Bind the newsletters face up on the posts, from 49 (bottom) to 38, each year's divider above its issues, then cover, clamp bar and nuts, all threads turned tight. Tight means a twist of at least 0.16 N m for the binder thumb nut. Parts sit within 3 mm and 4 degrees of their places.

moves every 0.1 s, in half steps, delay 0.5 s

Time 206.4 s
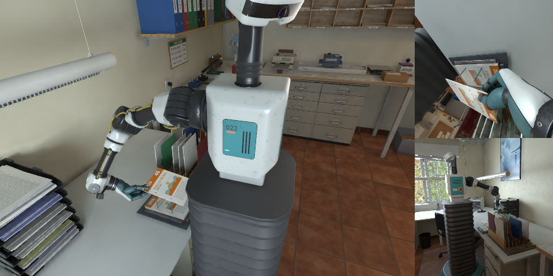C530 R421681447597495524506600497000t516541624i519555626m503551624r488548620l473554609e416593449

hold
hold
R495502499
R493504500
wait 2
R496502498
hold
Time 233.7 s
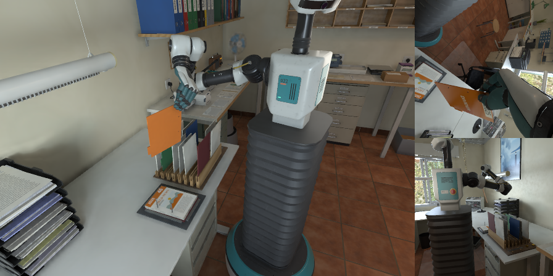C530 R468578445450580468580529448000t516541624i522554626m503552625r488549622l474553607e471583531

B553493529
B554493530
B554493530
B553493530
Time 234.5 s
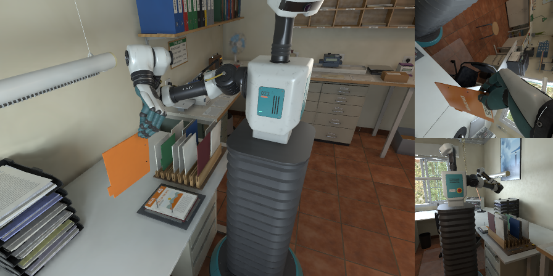C530 R448578394456580460588529462000t516541624i522554626m503552625r488549622l474553607e438583480

B547494526
B544494524
B542494523
B538495521
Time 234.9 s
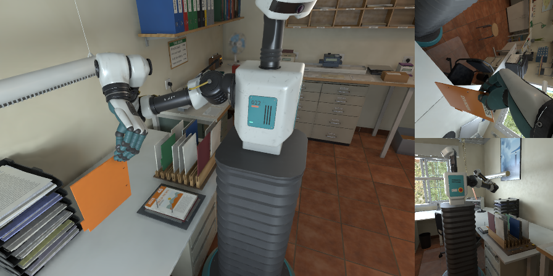C530 R441579366460581457591529469000t516541624i522554626m503552625r488549622l474553607e423583451

B534496519
B529496517
B525496515
B521497512
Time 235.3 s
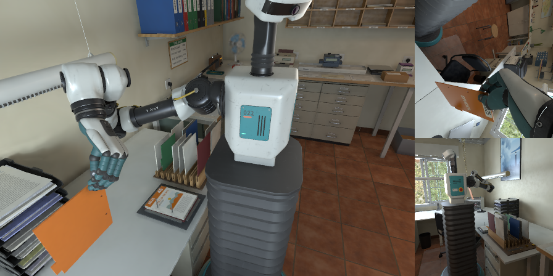C530 R437579341463581454593529476000t516541624i522554626m503552625r488549622l474553607e413583424

B517498509
B512498507
B508499505
hold
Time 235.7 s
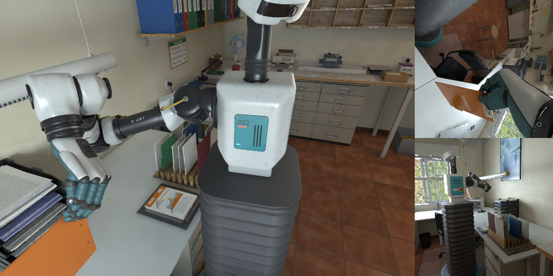C530 R435579323465581452594529481000t516541624i522554626m503552625r488549622l474553607e406583404

hold
hold
hold
hold
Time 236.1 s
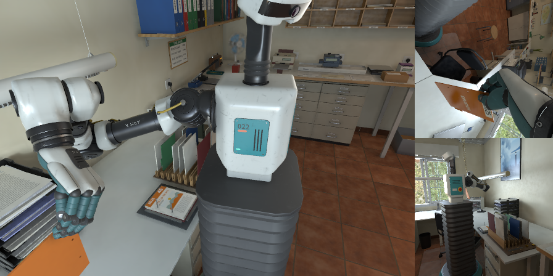C530 R436578315466580451594530484000t516541624i522554626m503552625r488549622l474553607e404583394

hold
hold
hold
R496502498
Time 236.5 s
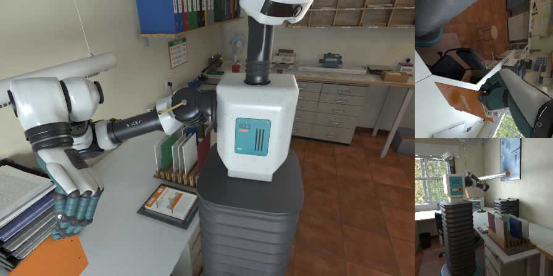C530 R436578315467580451594529484000t516541624i522554626m503552625r488549622l474553607e403583393

R495512499505504497500
R490526503511508496500
R487548510521516492500
R482566517529524490500
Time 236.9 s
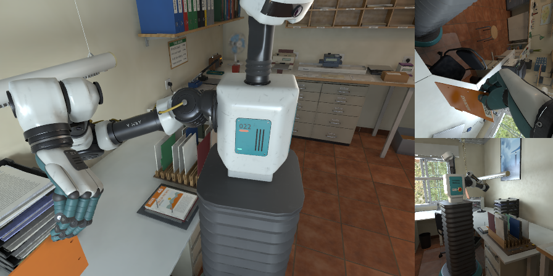C530 R436578315467580451594529484000t516541624i522554626m503552625r488549622l474553607e403583392

R479586527537530488500
R475598536543534486500
R477600544547538489500
R478600550548540490500
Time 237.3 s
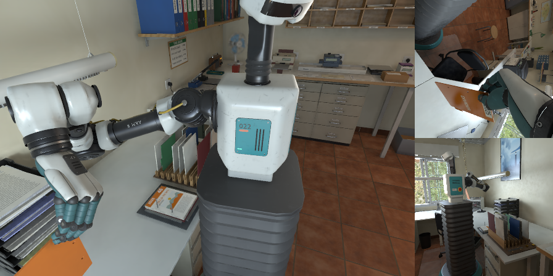C530 R435581316467583456594528482000t516541624i522554626m503551625r488549622l474553607e404583393

R481596555547538493500
R482592560546538496500
R485588565547538498500
R486582566548538499500
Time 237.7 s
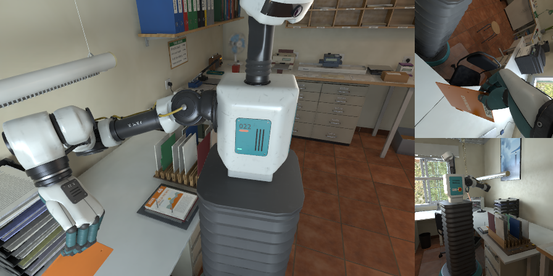C530 R431599323468594486592526470000t516541624i522554626m503551625r488549622l474553607e403584400

R487578573548538502500
R487576577549538504500
R488570582548536507500
R489568583549536508500
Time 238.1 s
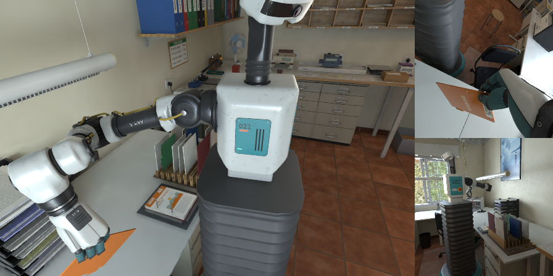C530 R428618337474593525583535456000t516541624i522554626m503551625r488549622l474553607e403583407

R490562585548534511500
R490558585548534511500
R490556582545536509500
R487558580542540505500
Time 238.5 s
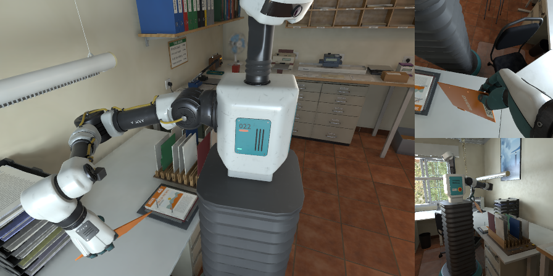C530 R427633354484579559570551450000t516541624i522554626m503551625r488549622l474553607e403581413

R484560572540544502500
R482566568536546498500
R483568570532550495500
R481566574532550495500
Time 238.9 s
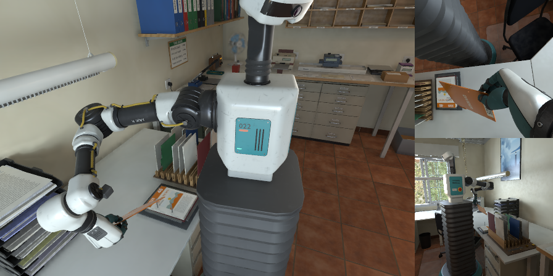C530 R426644373497555584554571455000t516541624i522554626m503551625r488549621l474553607e403578417

R480564577531552498500
R483564585532552500500
R482556592533550501500
R486552599533550501500
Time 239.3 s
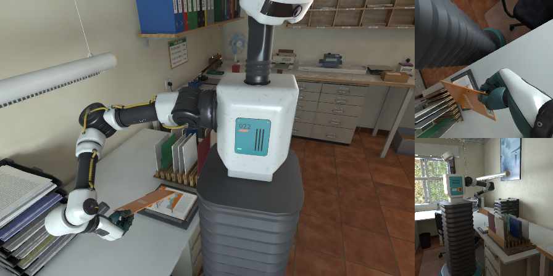C530 R424655389524531592542582461000t516541624i522554626m503551625r488548621l474553607e404579420

R486546606534550506500
R488540609533550508500
R488536614534548510500
R489530616534546510500
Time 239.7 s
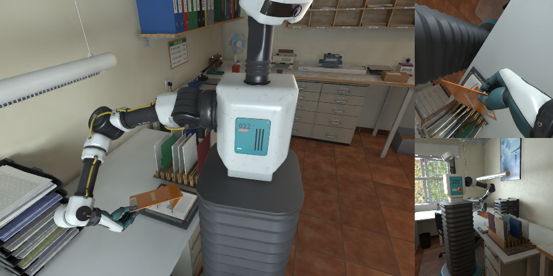C530 R423666405556512582530589467000t516541624i522554626m503551624r488548621l474553607e407585426

R491524603530538508500
R492520588526532508500
R495520559517520506500
R497518534509510504500
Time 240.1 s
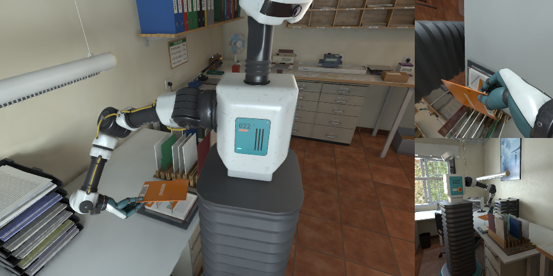C530 R422674425581498559517596480000t516541624i522554626m503551625r488548621l474553607e411588433

R498516513504504500500
R499512503
hold
hold
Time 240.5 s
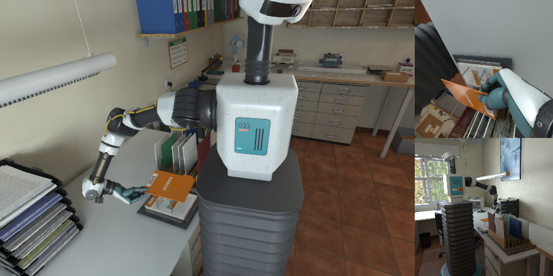C530 R421679444594494535508600496000t516541624i522554626m503551625r488548621l474553607e415591440

hold
hold
hold
hold
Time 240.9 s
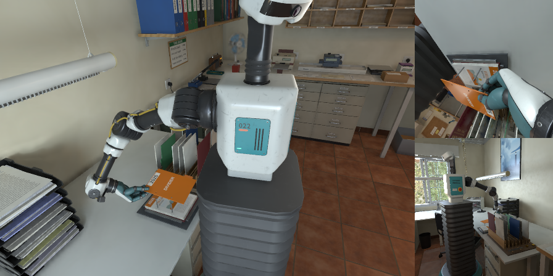C530 R421681447595494532507600498000t516541624i522554626m503551625r488548621l474553607e418595441

R496500498
R495502499
R492504498
hold
hold
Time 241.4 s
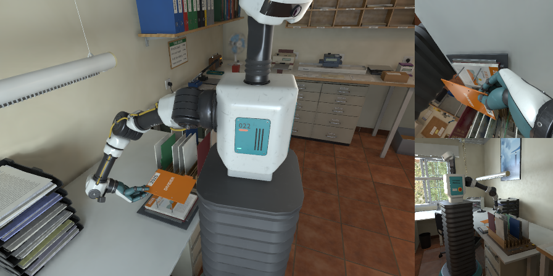C530 R421681447595494532507600498000t516541624i522554626m503551625r488548621l474553607e419595441

hold
R497502499500500500500
R497502499498502501500
R496504498494504501500
R498504497490504503500
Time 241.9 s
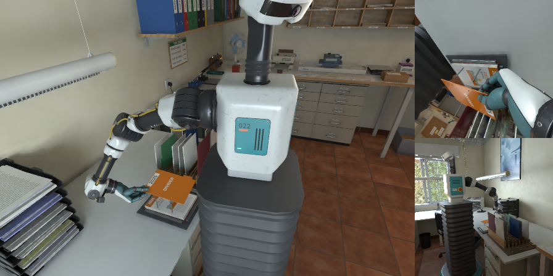C530 R420682447595494532507600498000t516541624i522554626m503551625r488548621l474553607e419597441

R497506495490504503500
R498506497491504505500
R496506498493504504500
R497504499494502501500
R496502498497502499500
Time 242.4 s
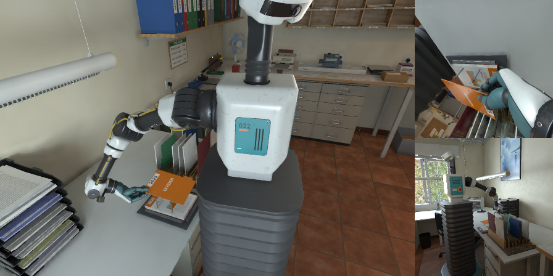C530 R420682447595495531506600497000t516541624i522554626m503551625r488548621l474553607e419596441

hold
hold
hold
hold
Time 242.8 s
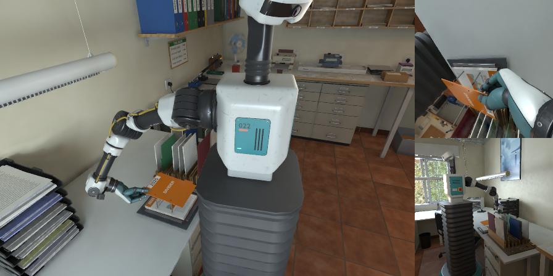C530 R420684446596500529503599490000t516541624i522554626m503551625r488548621l474553607e418594442

R499502498
R499504498
R502506499
R500510500
R500514500
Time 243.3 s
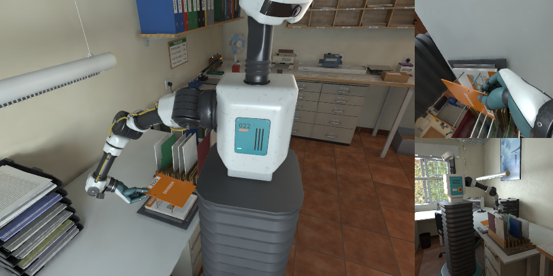C530 R420684446596501528502599489000t516541624i522554626m503551625r488548621l474553607e418595442

R497518499
R496520498
R497520499
R499520498
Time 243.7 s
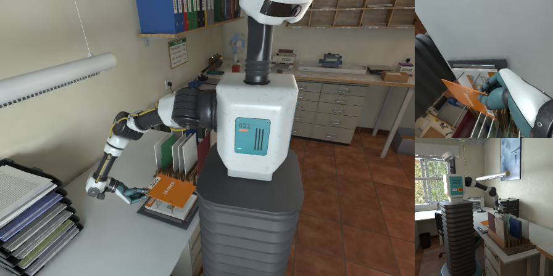C530 R421685446596501528502599489000t516541624i522554626m503551625r488548621l474553607e419596442

R499518498
R499512498
R499508498
hold
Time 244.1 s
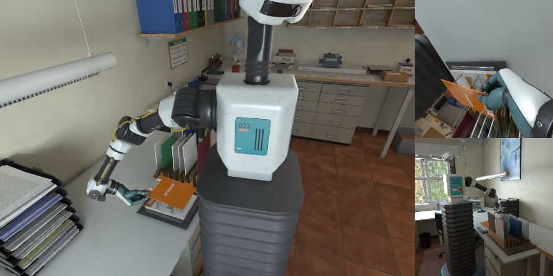C530 R421688446596501528503599489000t516541624i522554626m503551625r488548621l474553607e421600441

hold
hold
R497504499
R495508499
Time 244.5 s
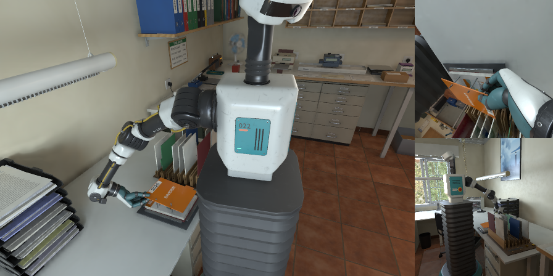C530 R421691446596501528502599489000t516541624i522553626m503551624r488548621l474553607e423605439

R493514500
R491518501501500502500
R491520501500500504500
R491520501501498509500
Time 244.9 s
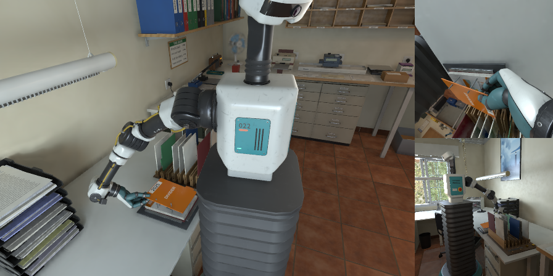C530 R421691446596501528502599489000t516540624i522553626m503551624r488548621l474553607e423606439

R489516502499498514500
R489510502500498519500
R493506500498498517500
R495504499497500515500l501499500
